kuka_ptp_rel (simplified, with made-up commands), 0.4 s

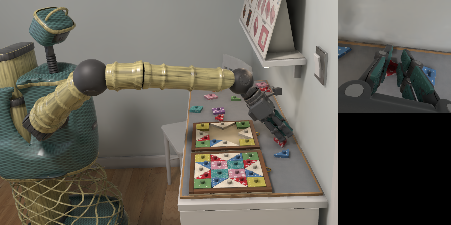R joints 130 33 39 72 -71 -45 35, 1033 -362 48, 61 -5 -79, -9 -100 -1, 20. Torso joints 350. Base. Camera 904 -1588 629, -19 91 -37, 98 17 -9

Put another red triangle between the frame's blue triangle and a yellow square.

PTP_REL {A1 0.41, A2 -0.09, A3 0.19, A4 -0.47, A5 0.59, A6 -0.65, A7 -0.66}
GRIP(0.0)
